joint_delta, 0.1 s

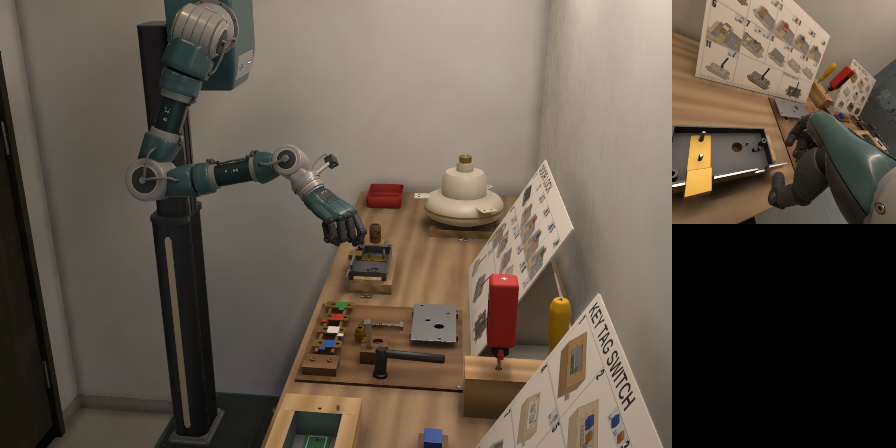R joints -23 13 7 124 -13 -61 43, 399 -301 87, 20 -5 -98, 79 -58 19, 26, tips 16 16 109, 17 70 108, 6 43 74, -10 41 66, -22 39 59. Torso joints 891. Base. Camera 611 -1783 693, -15 93 -35, 99 15 -2

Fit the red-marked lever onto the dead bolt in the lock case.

R509489519477446494583491t501510498i500499500m500500500r500500500l500500500 B500500500
